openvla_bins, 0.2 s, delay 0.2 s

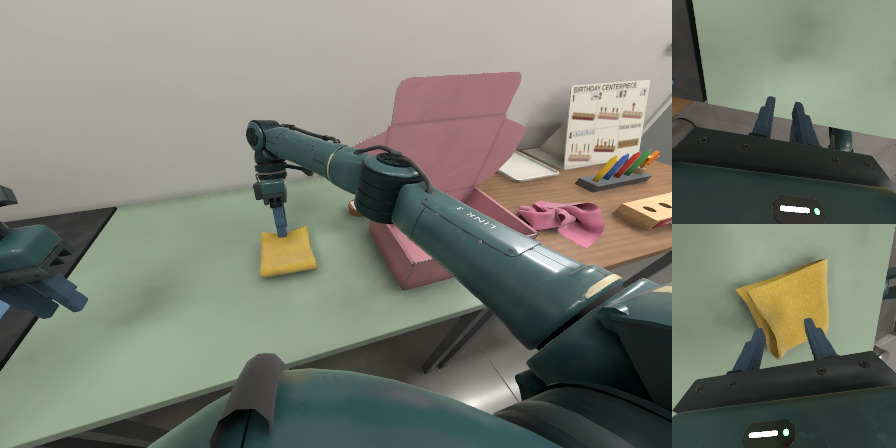R -131 8 548, 9 93 35, 20 33 -92, 55. L -386 113 314, 0 75 66, 96 -18 20, 25. Base. Head -16 42. Camera 1235, 0 -74 -67

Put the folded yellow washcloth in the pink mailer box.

129 131 124 139 165 153 144 128 128 128 128 128 128 58 128 128 128 128 128
